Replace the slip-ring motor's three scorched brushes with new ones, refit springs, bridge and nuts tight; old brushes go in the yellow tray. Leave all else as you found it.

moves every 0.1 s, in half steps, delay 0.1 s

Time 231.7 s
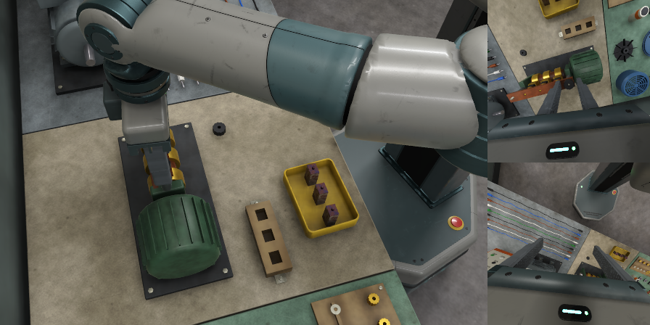C558 R514595458500600500551500414128e492554536 L471647340500600500513500401040e552574311

L510456515500488500500e497474510
L518454536500474500500
L527468563500458500500
L535488585500446500500
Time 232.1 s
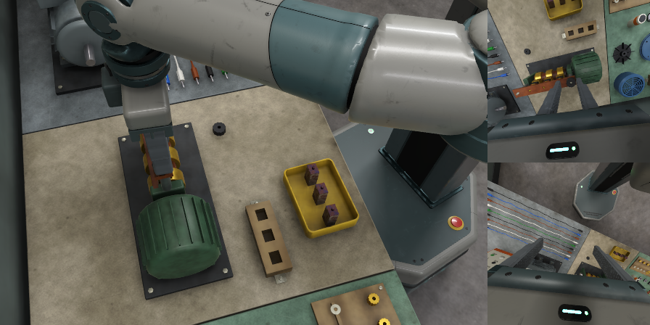C558 R514595458500600500551500414128e492554536 L472641343500600500520500402040e552570312

L542512600500432500500
L545530607500420500503
L545546607502410501500
L544558601502404501500e476510532
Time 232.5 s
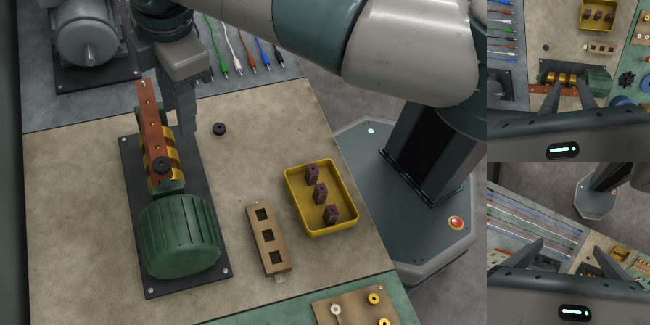C558 R514595459500600500551500414128e492554536 L479643361500600499561499420043e550568315

L541570595502402501500
L538582588502402501500
L534594579503406499500
L530602570503410499500
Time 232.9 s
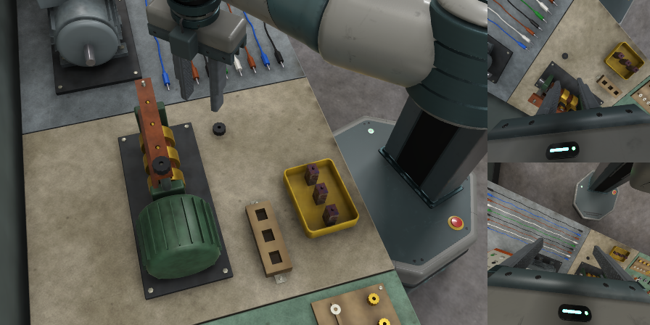C558 R514595459500600500551500414128e492554535 L485654376500600499592500461043e547570320

L525606555502418501500
L518604539500430500500
L513586524500448500500
L509562512502466501500
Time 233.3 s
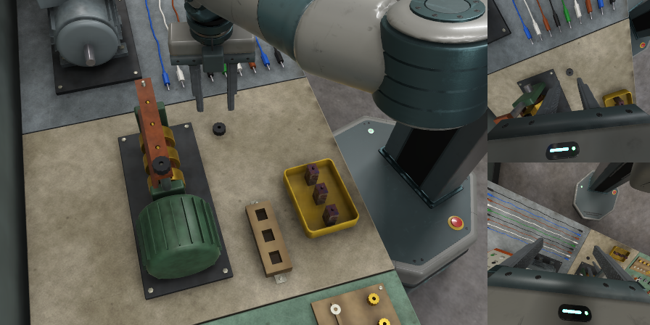C558 R514595458500600500551500414128e492554535 L489673387500600499599500510043e542579326

L505532503
L503512499
L503502499500498500500
hold
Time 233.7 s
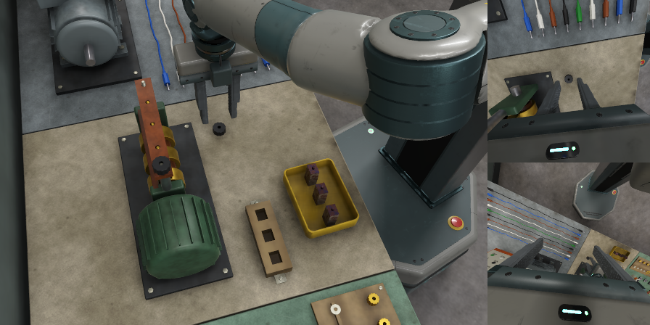C558 R514595458500600500551500414128e492554535 L490681388500600500597500525043e541585327

L503498499
hold
hold
hold
L504496498
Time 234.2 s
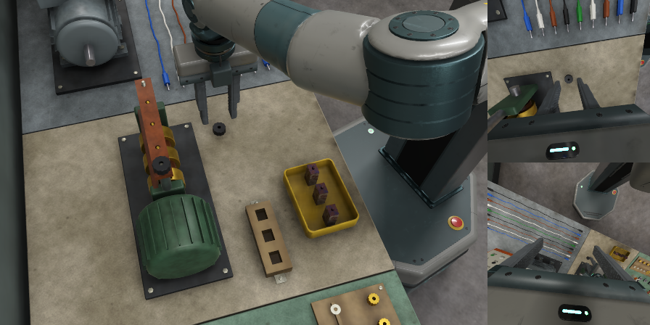C558 R514595459500600500551500414128e492554535 L490681388500600500597500525043e541585327

hold
hold
hold
L503514499500500500497
L503530499e494514510
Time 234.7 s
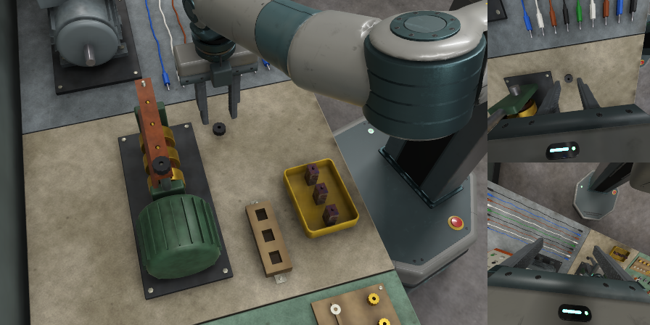C558 R514595458500600500551500414128e492554535 L490681388500600500597500525041e541585327

L502548501e495526511
L502552501e497534510
L503544499
L503528499
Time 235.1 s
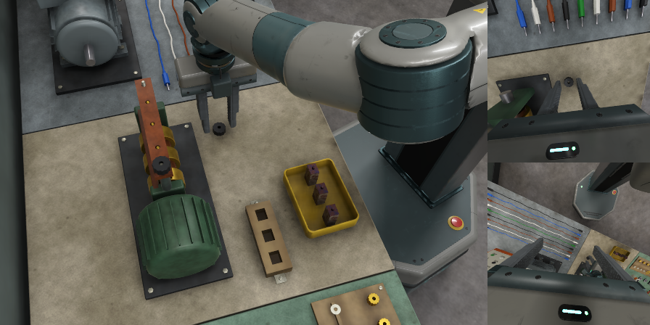C558 R514595459500600500551500414128e492554535 L490689388501600500597499525040e541588328

hold
hold
L503500499
L503500499499500502493
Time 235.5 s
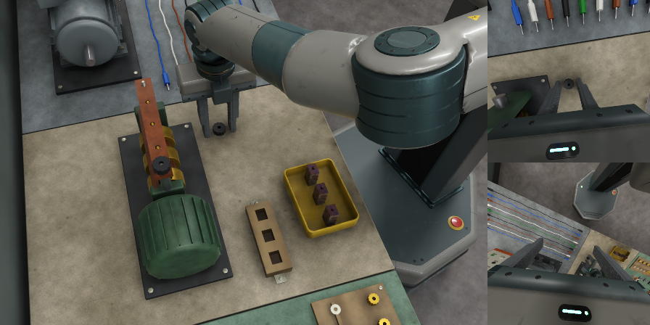C558 R514595458500600500551500414128e492554535 L490692388501600500597499525040e541591329

hold
hold
hold
L503496499500500500467
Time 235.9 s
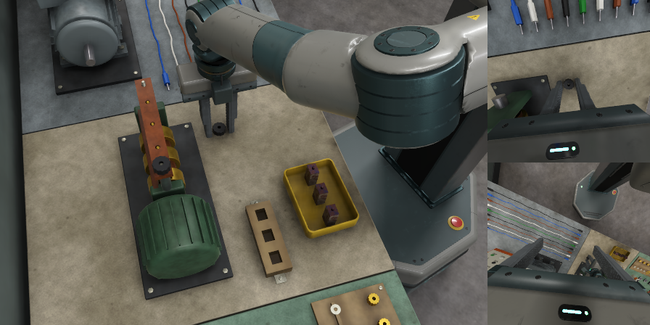C558 R514595458500600500551500414128e492554535 L490692388500600499597500525033e541591329

hold
hold
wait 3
L503482499500490500500
L503464499502474501500
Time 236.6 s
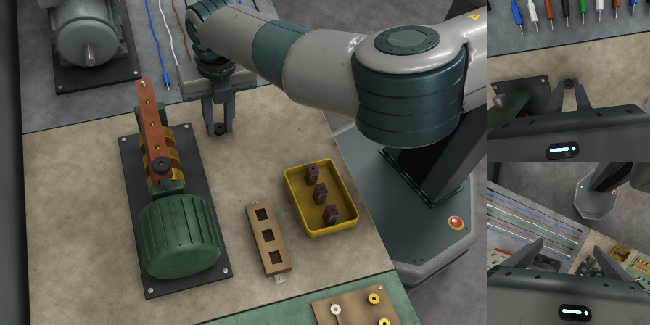C558 R514595458500600500551500414128e492554535 L490692388500600499597500526025e541590329

L498436499502444501500
L497418498500414500500
L493410496500392500500
L489410495500382500500
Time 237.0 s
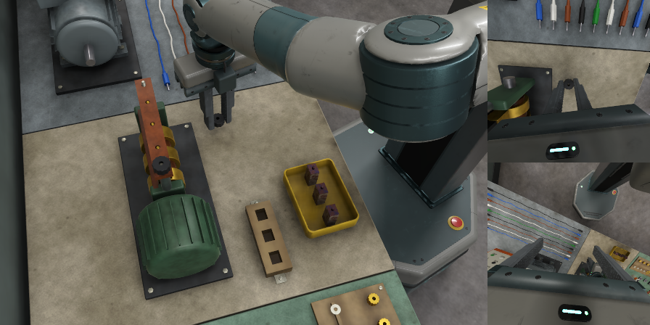C558 R514595458500600500551500414128e492554535 L489683388500600500585500552025e541585327

L487414494500378500500e500442507
L485420493500378500500e501442510
L483424494500378500500e502442513
L481426493500378500500
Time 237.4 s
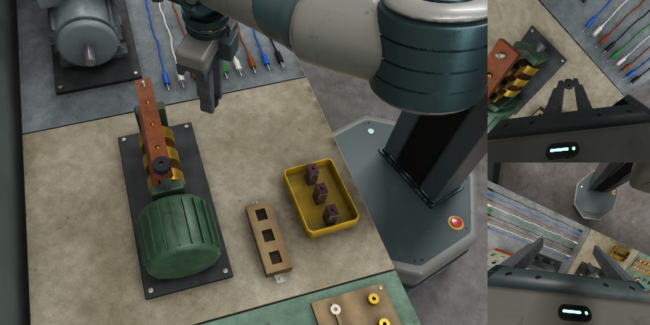C558 R514595458500600500551500414128e492554535 L486666387500600500520500598025e542572328

L477428491500378500500
L474430489500378500500
L470432489500378500500
L466434486500378500500
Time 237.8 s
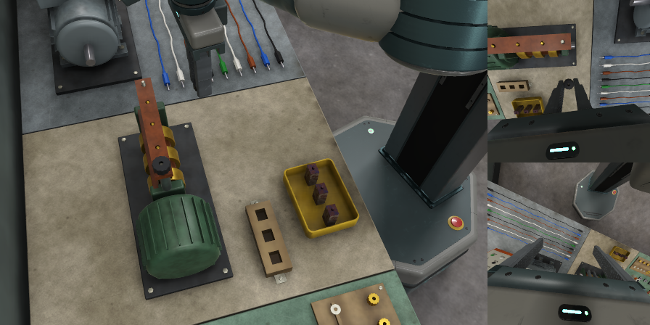C558 R514595459500600500551500414128e492554535 L482655386501600500457500590025e542565330

L462436486499378502500
L455438485499378502500
L444442480499378502500
L437452476500382500500
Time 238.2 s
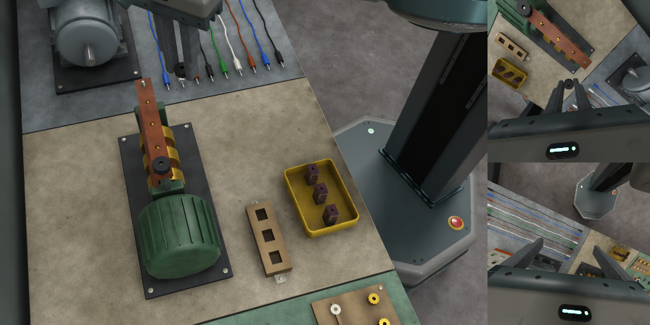C558 R514595458500600500551500414128e492554535 L474643383500600500404500528025e542556336

L436472478500396500500
L441494481499414502500
L462516486499442502500
L480526490499464502500
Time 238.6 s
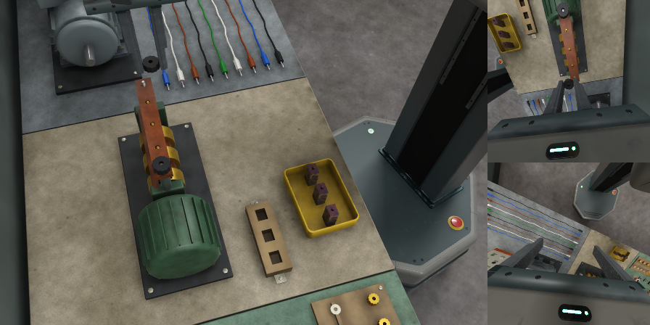C558 R514595459500600500551500414128e492554535 L464639380501600500404501473025e539557342

L494520494
L501510498
hold
hold
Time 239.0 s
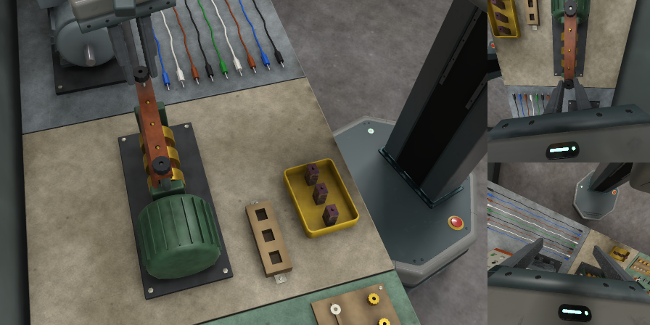C558 R514595458500600500551500414128e492554535 L461642379500600500409500458025e538560344

hold
hold
hold
L504500498502490501500
L504502498502480501500
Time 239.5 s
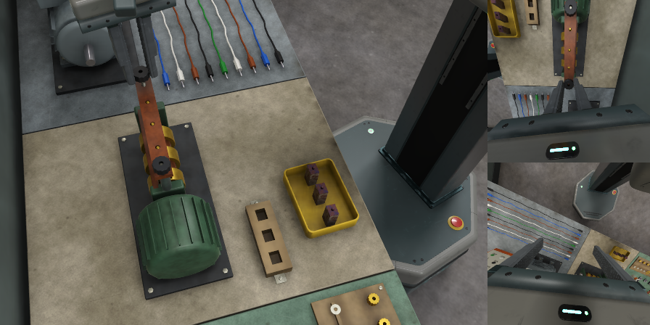C558 R514595459500600500551500414128e492554535 L461643379500600500410500457025e538560344

L504506498500472500500
L504508500500472500500
L504512500500480500500
L503514499
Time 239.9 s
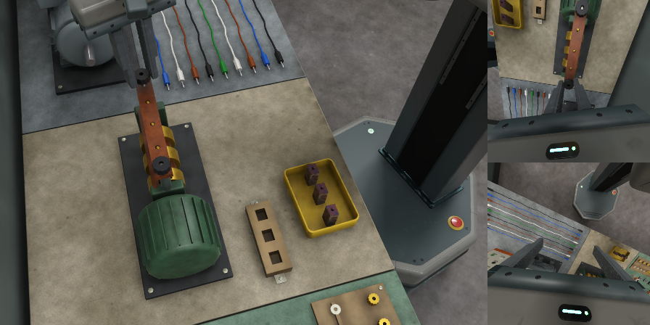C558 R514595458500600500551500414128e492554535 L461644379500600500417500444025e538560344

L503514499
L503512499
hold
hold
